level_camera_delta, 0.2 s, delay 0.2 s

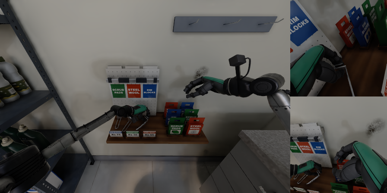R 192 225 382, -69 69 20, 15 -14 98, 20, tips 15 29 124, 24 64 125, 7 64 125, -10 40 66, -21 39 60. L 7 468 473, 34 93 17, -65 36 -67, 8, tips 15 -35 124, 24 -57 125, 6 -58 125, -9 -40 59, -21 -40 54. Base. Head 0 22. Camera 516, 0 54 84, 100 0 0

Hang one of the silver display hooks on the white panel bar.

R500500500500500500501t500500500i500500500m500500500r500500500l500500500 L501498501510488523492t503479492i498509497m499508497r499499498l500499498 B500500500
